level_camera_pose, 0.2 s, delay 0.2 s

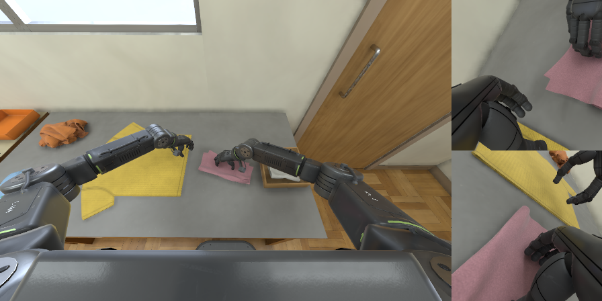R -3 653 369, -1 100 0, -95 -1 30, 65, tips 12 0 104, 17 78 105, 3 78 105, -10 78 102, -23 78 90. L -188 593 414, -5 100 -7, -57 -8 -82, 40, tips 12 -13 104, 18 -66 105, 3 -66 105, -11 -65 102, -23 -67 92. Base. Head 0 54. Camera 1446, 0 81 58, 100 0 0
R499663342499600500405499530065t500500500i500500500m500500500r500500500l500500500 L453648354495600493443492418040t500500500i500500500m500500500r500500500l500500500 B500500500 E500500

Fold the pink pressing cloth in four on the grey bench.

R499664342499600500405499530060t500503501i500498501m500498501r500498500l500499500 L453648354495600493443491418040
